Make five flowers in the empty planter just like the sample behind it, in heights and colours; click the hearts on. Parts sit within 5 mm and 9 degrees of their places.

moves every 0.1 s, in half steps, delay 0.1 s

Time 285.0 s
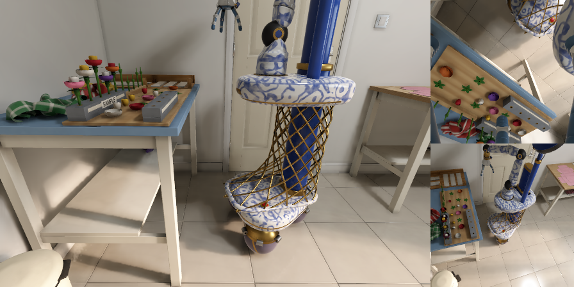C522 R513469569500600500522500402142t500418647i571541647m429541647e580397524

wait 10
B503499498
B510495492
B519489485
B528484478
B535481473
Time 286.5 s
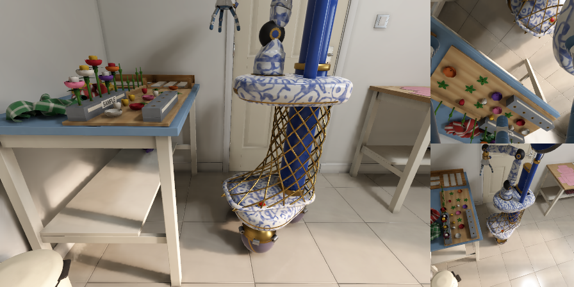C522 R510469572500600500520500402142t500418647i571541647m429541647e575397526

B539479469
B542476466
B543476467
B540478469
B535481472
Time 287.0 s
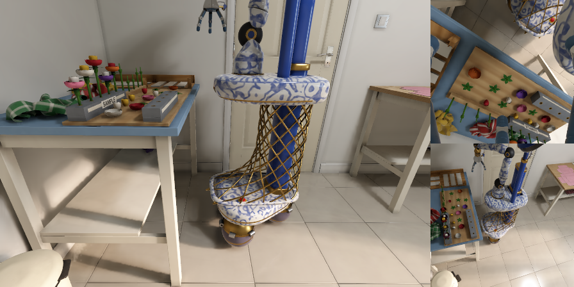C522 R493469588500600500508500400142t500418647i571541647m429541647e553397534

B527485479
B519489485
B509495493
hold
hold
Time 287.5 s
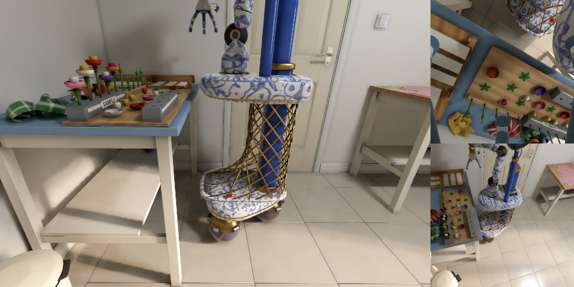C522 R484469598500600500501500400142t500418647i571541647m429541647e540397540

hold
hold
R500492500e500492500
R500476500e500476500
R500464500e500462500
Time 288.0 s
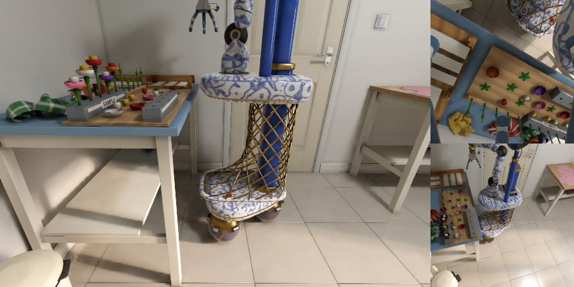C522 R484469598500600500501500400142t500418647i571541647m429541647e540397540

R500460500e500458500
R500468500e500466500
R500482500e500482500
hold
hold
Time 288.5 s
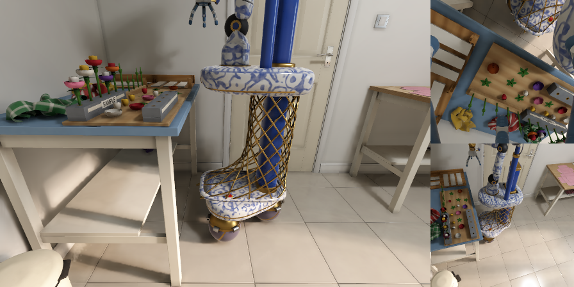C522 R484460598500600500501500400142t500418647i571541647m429541647e540388540

R500500500 E501500
E514505
E541514
E570524
E586530
E578527
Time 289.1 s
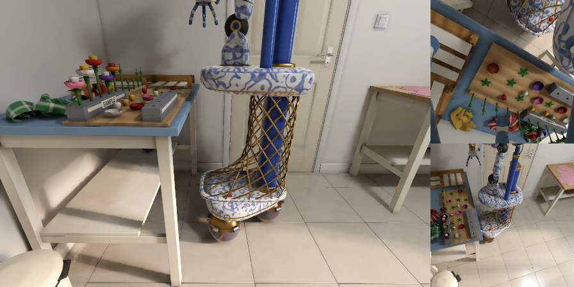C522 R484460598500600500501500400142t500418647i571541647m429541647e540388540

E552518
hold
hold
hold
hold
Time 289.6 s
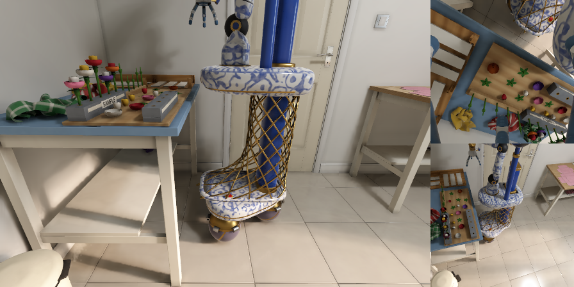C522 R484460598500600500501500400142t500418647i571541647m429541647e540388540

hold
hold
R480500498t500503500i498499500m502499500
R460502495t500508500i493496500m507496500
R444514493t500512500i490494500m510494500
R438526493t500511500i491495500m509495500
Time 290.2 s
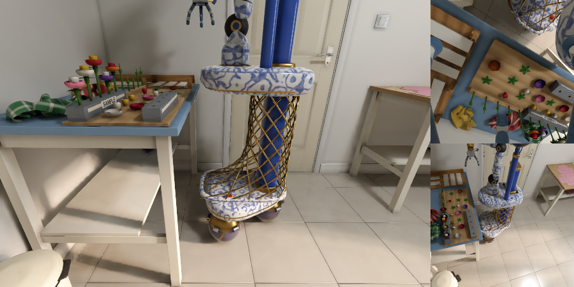C522 R479461597501600500501500400136t500424647i566538647m434538647e537388541

R434534492t500508500i491495500m509495500
R435536490t500506500i491495500m509495500
R435534490t500505500i491495500m509495500
R437534490t500505500i491495500m509495500
R434536492t500506500i491495500m509495500
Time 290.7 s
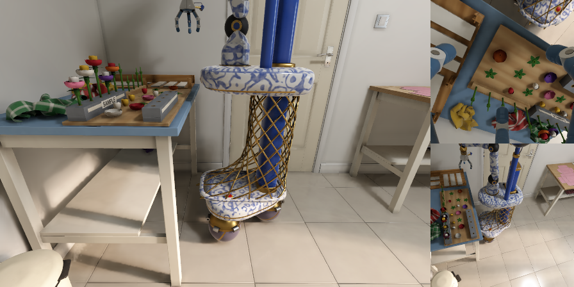C522 R463469595501600500501500400109t500436647i553531647m447531647e520387542

R434536492t500507500i491494500m509494500
R436534492t500508500i490494500m509494500
R436534492t500508499i490494496m510494496
R435536490t500508500i490494492m510494492
R435536490t500508500i490494488m510494489
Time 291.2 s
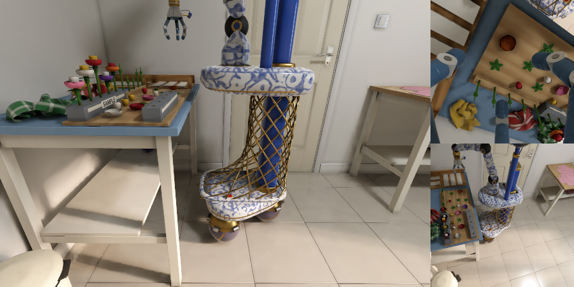C522 R443480593501600500501500400077t500448647i537521645m462521645e503390543

R436534492t500510497i490494489m510494489
R436534492t500512492i490495493m510495493
R436534492500502502500t500512489i491495497m510495496
R434536492t500512489i494497499
R436534492t500510493i496498500
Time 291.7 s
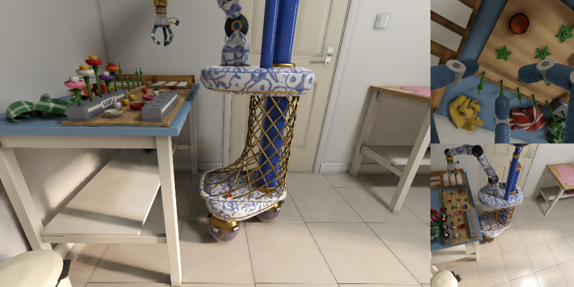C522 R425489590501600500500500400042t500465638i523513633m477513633e486397544

R436534492t500508497i498499500
R437534490t500506499
R437536490t500505500e450540500
R436536492t500498500i493496496m507496496e450542500
R436534492t500502500i500499500m500500501e451544504
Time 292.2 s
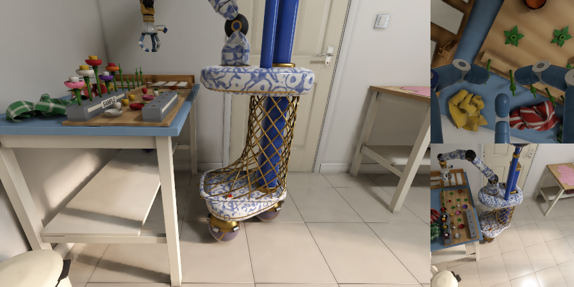C522 R408499588501600500500500400031t500476633i520512633m480512632e471407545

R436536492i501500501m499500501e455546506
R440538493i503502502e457548506
R450536494
R462532495
R478518498
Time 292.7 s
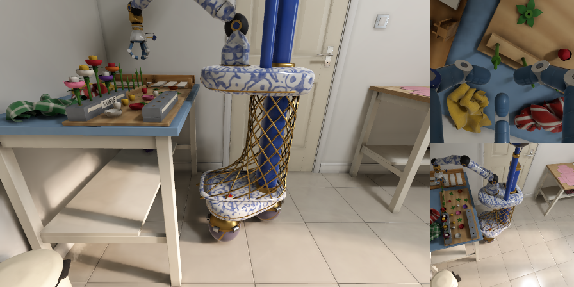C522 R392509586501600500500500400029t500477633i519511633m481511633e459420547

R494506499500500502500
hold
hold
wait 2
R500498502
hold
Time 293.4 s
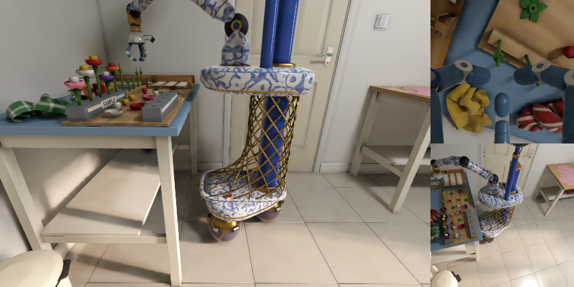C522 R390511586500600500501500400029t500477633i519511633m480511633e457422547

R500498502
hold
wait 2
R502524504
R503548510
R501554508
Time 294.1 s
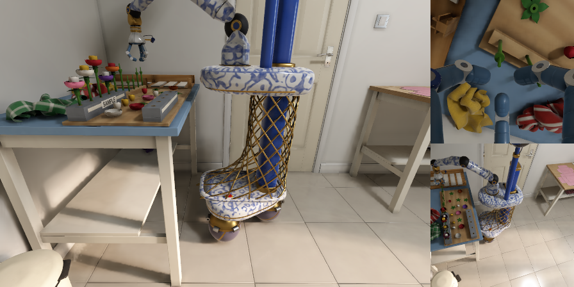C522 R390512587500600500501500400029t500477633i519511633m480511633e457423548

R500548502
R500546498
R500542500
R502526502
hold
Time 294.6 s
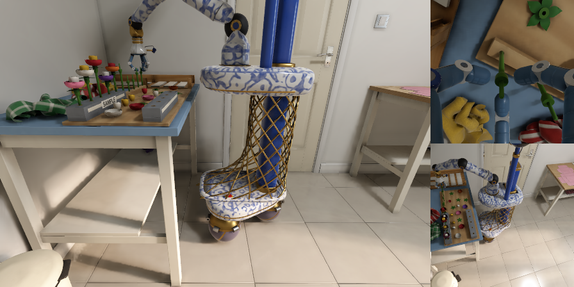C522 R390526588500600500501500400029t500477633i519511633m480511633e453429549

hold
hold
Rt500503500i497498500m503499500
Rt500506500i495497500m504498500
Rm505498500
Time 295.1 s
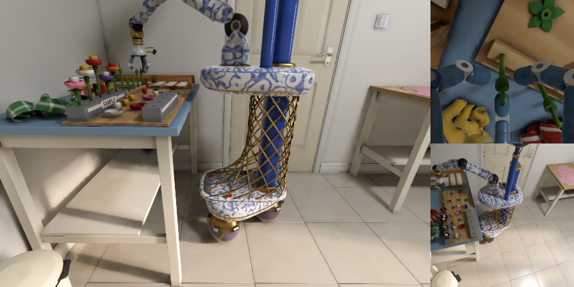C522 R391527588500600500501500400027t500479633i518511633m481511633e453429550

Rt500504500i495497500m504497500
Rt500504500i495497500m504497500
Rt500504500i495497500m504497500
Rt500504500i495497500m505498500
Rt500500499i498499499m502499499
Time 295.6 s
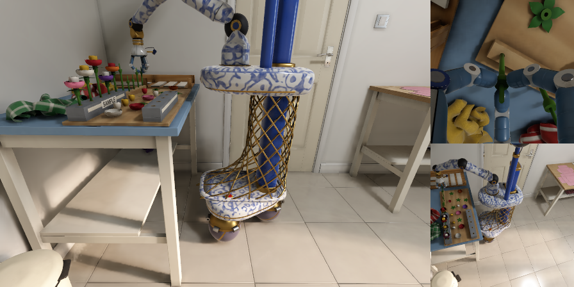C522 R391527588500600500501500400013t500485633i512507633m487507633e453429550

Rt500502497i496497496m504498496
Rt500504496i493496494m507496494
R500498500i493496494
R500480500
R502458496
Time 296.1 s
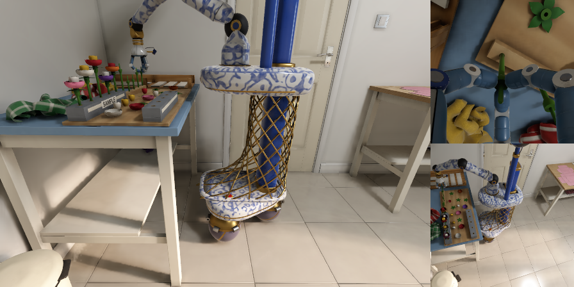C522 R391526588500600500501500400011t500486632i511506632m488507632e453429550

R516440475500502500500i494497496e522460474
R530436452500504500500
R546450430500508500500
R557472419500514498500
R560486409498516498500
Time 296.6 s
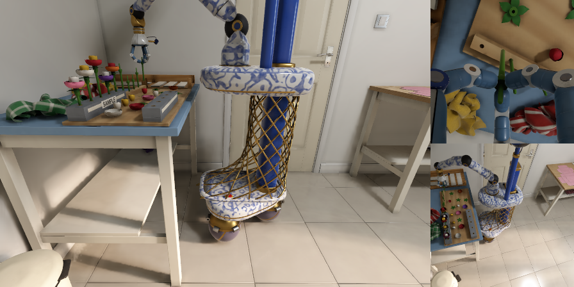C522 R398513576499600500496500400011t500486632i511506632m488507632e461416542

R562492405498518498500
R564494407498518498500
R562496407500518498500e554462451
R562496407500518498500e554466453
R562496405498518498500e557468463
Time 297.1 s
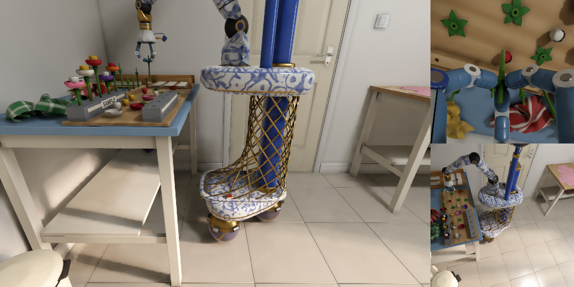C522 R415511551499600500479500402011t500486632i511506632m488507632e476403528

R562496407498518498500e559472471
R562496407498518498500e558474475
R562494407498518498500
R564494409500518498500
R564496409500518498500
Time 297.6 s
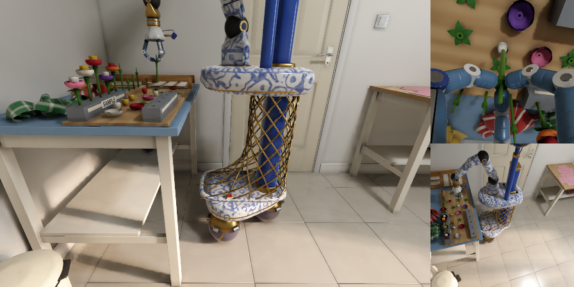C522 R432510526499600500463499407011t500486632i511506632m488507632e493395520

R562496407498516498500
R560498409498514500500
R560502413498510500500
R548506430498506498500m506495496
R532510453
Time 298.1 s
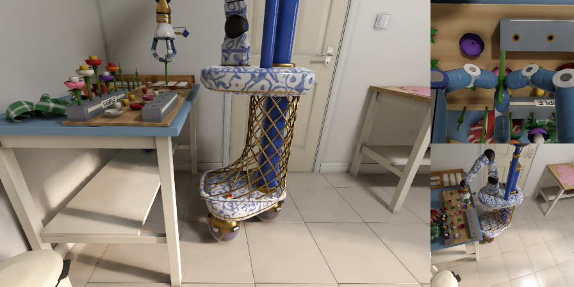C522 R447509503498600500452499412011t500486632i511506632m488507632e505391518

R516508475
hold
R500500500
hold
hold
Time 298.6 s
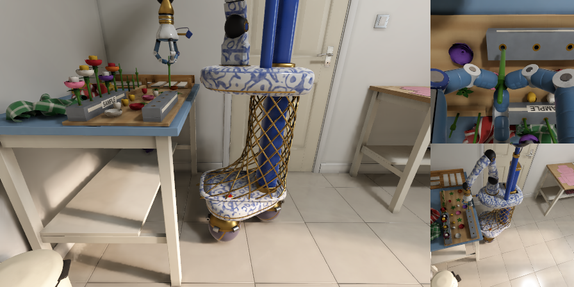C522 R451511497499600499451499413011t500485632i511506632m488506632e506391517

hold
R496512498504500498500
R493524493508500495500
R493526493508500497500
R498526500
R502536502e484514473
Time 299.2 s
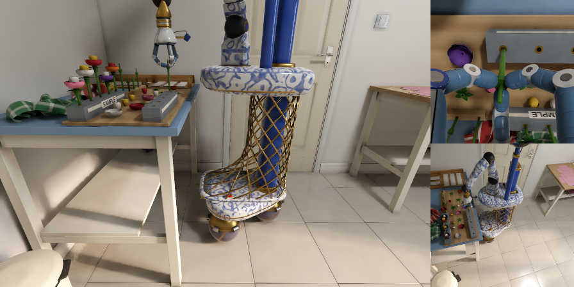C522 R450515496502600504451504413011t500485632i511506632m488506632e503394511

R500544502
R500534500
R500518500
hold
R500502500
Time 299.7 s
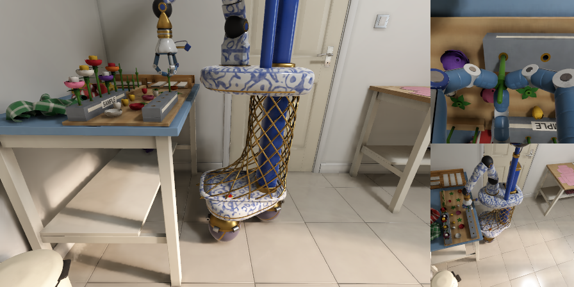C522 R450523496502600504451504413011t500485632i511506632m488506632e498397506

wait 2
Rt500502499i497499498m503498498
Rt500501500i499500500m501500500
Rt500499500i501500500m499500500
Rt500498500i501501500m499501500
Rt500497500i502501500m498501500
Rt500497500i503502500m497501500
Rt500495500i506504500m495503500
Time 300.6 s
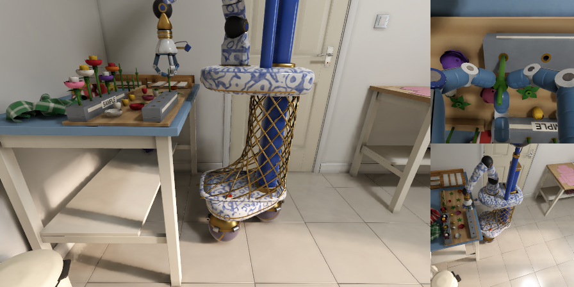C522 R450524496501600504451504413016t500483632i513507632m486507632e498397506

Rt500497500m496503500
hold
Rt500500501
R500490500i500500501
R500472500
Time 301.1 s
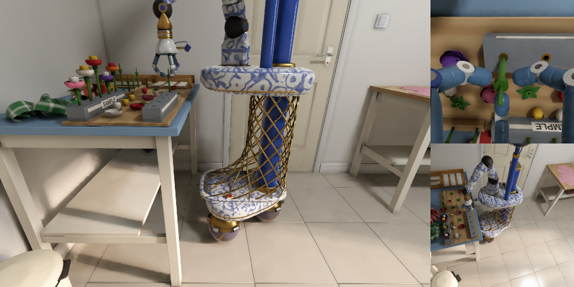C522 R450524496501600504451504413026t500479632i518511632m481510632e498397506

R500450502
R499428508
R499442530500502500500
R500486566500506500500
R498524588498508500500
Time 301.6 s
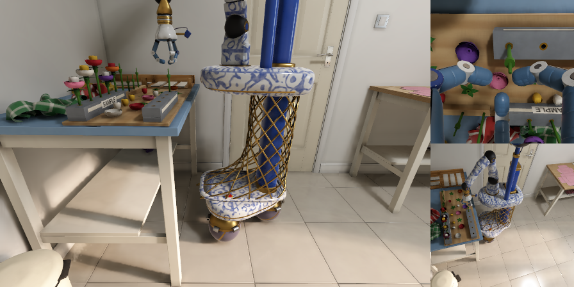C522 R450511501501600503450503414026t500479633i518510633m481510632e506392515

R498544590498510500500
R500550588500510500500
R501552586500510502500
R499552586500510502500
R498554588500510502500e440522515
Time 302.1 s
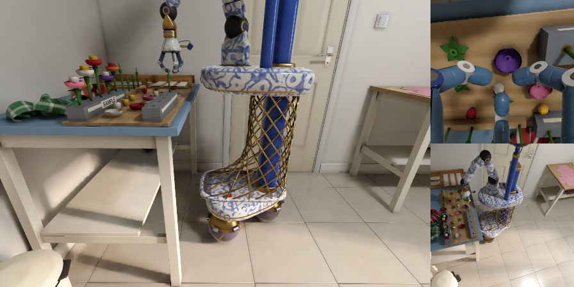C522 R450523525501600501442501418026t500479633i518510633m481510632e498393519

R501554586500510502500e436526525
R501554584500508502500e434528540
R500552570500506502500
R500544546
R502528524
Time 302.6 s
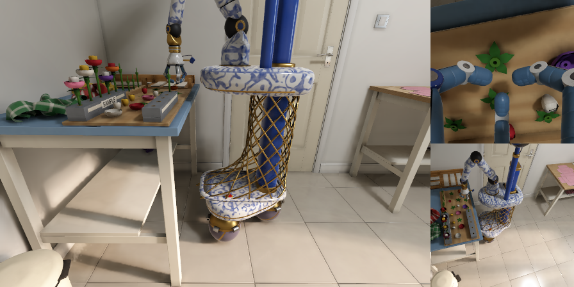C522 R450538546500600500436500423026t500479633i518510633m481510632e480400528

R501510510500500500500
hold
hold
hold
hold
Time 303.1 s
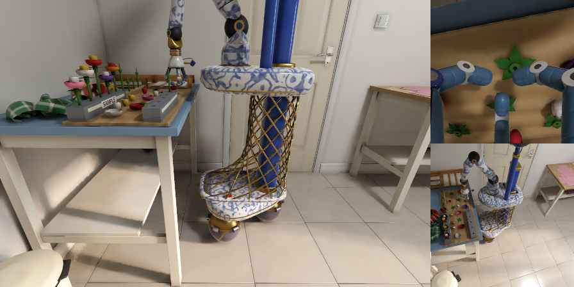C522 R450540548500600500436500423026t500479633i518510633m481510632e476402532

R500500500
R498498498
R495490484
R491484469
R489496463
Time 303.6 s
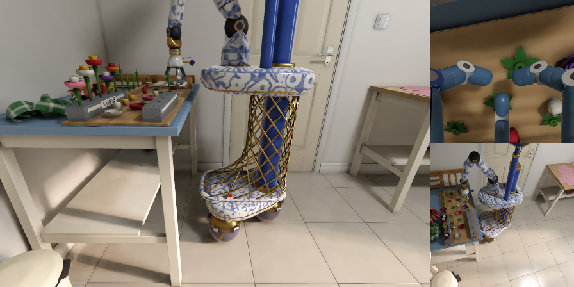C522 R449539546500600500436500423026t500479633i518510633m481510632e477402530

R489514467
R494514481
R499506494
hold
hold
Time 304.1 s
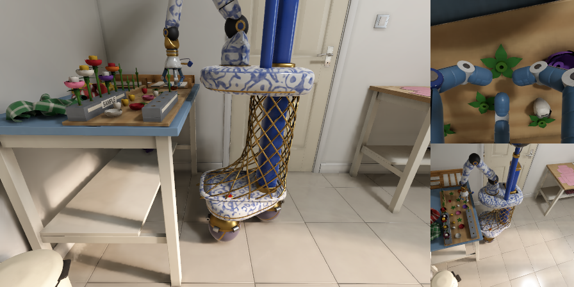C522 R448541540500600500436500423026t500479633i518510633m481510632e476403526

R500522500
R500542500
R498540500
R500528500
R502516500
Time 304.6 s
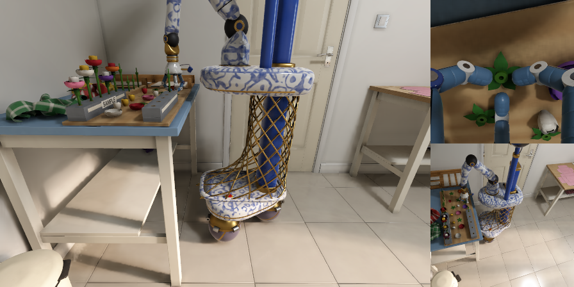C522 R447548540500600500436500423026t500479633i518510633m481510632e470407529

R500510500
R500504500
hold
hold
hold
Rt500505500i495497500m504498501
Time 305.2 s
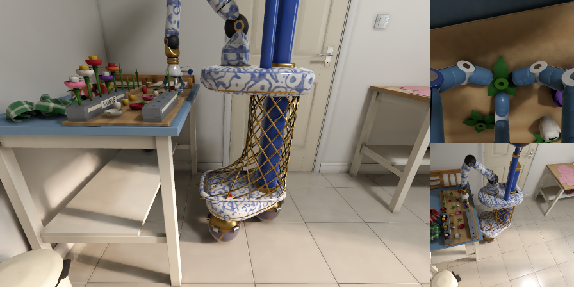C522 R448550540500600500436500423026t500479633i518510633m481510632e468409530

hold
Rt500505500
Rt500504500i495497500m505497500
Rt500504500i495497500m505497500
Rt500504500i495497500m505497500
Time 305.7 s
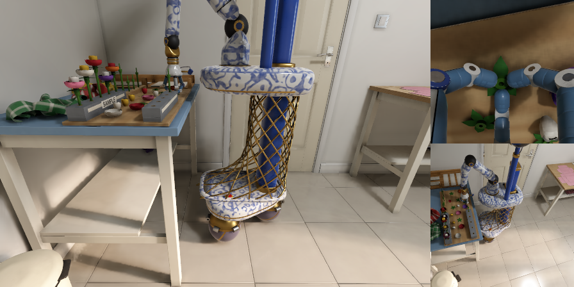C522 R448550540500600500436500423013t500486633i512507633m486508633e468409530

Rt500505499i495497499m503499499
Rt500501499i498499498m503499498
Rt500503497i495497496m505497496
Ri495496495m506496495
R500492498i495497496m505497496
R500474496m505497497
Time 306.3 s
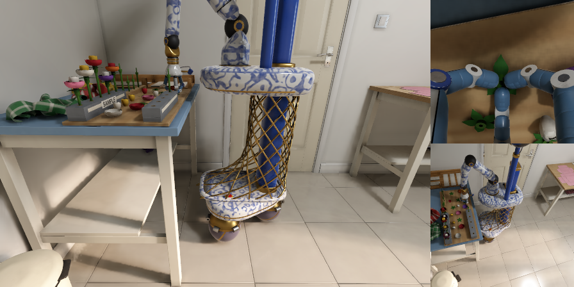C522 R448550540500600500436500423009t500487633i510505633m488507633e468409530

R500454482500504500500
R502438458500512500500
R501428440500520500500
R502424432500526500500e584464433
R502424430500530500500m506497496e587468447
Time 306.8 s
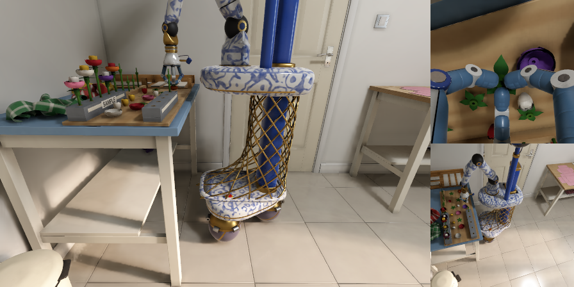C522 R448537532499600500430499428009t500487633i510506633m488506633e481401520

R502424428500530500500
R502424430500530498500
R500424430500530498500
R502424430500530500500
R502424430500528500500
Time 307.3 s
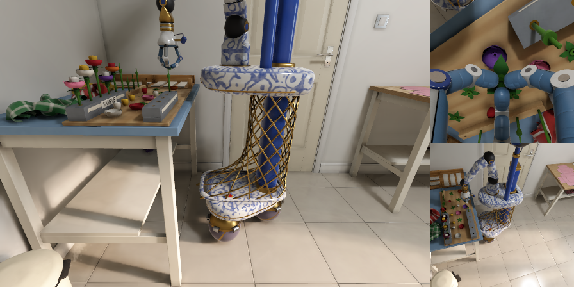C522 R448514511499600500412499453009t500487633i510506633m488506633e503393513

R502434436500522500500
R501452448500512498500
R499474464
R499498484
R500510498m505498497
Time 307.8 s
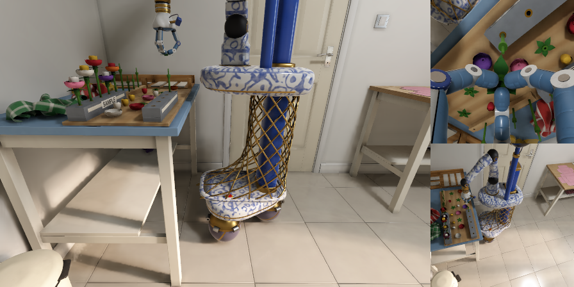C522 R449501498499600501406500465009t500487633i510506633m488507633e512390516

Rt500503498i496498497m504498497
hold
hold
R502516496
R507534493502500500500
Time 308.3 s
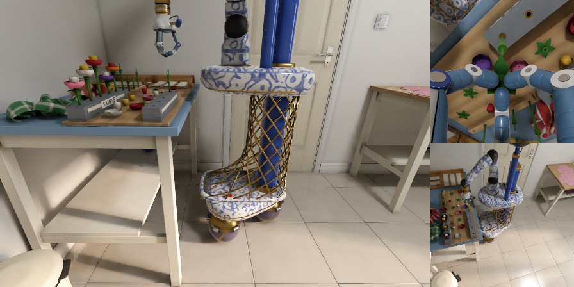C522 R449502498500600500406500465009t500487633i510506633m488507633e511391515

R507542491
R507538493502500500500
R504532496
R502528498
R500532500500500500500
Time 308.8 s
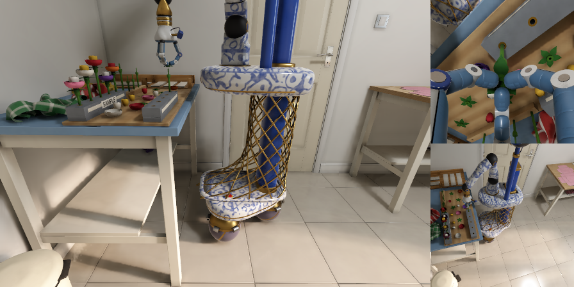C522 R450513496500600502406501465009t500487633i510506633m488507633e508394508

R500536502e484516471
R500528500
R500514500
R500506500
hold
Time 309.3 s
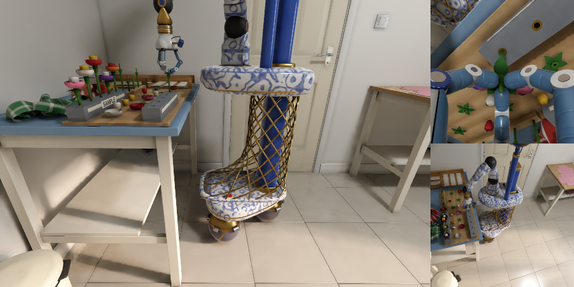C522 R450520496500600502406501465009t500487633i510506633m488507633e504397502

hold
hold
Rt500502498i497498498m503498498
Rt500501499i499499499m501499499
Rt500499500i501500500m499500500
Rt500499500i501501500m499501500
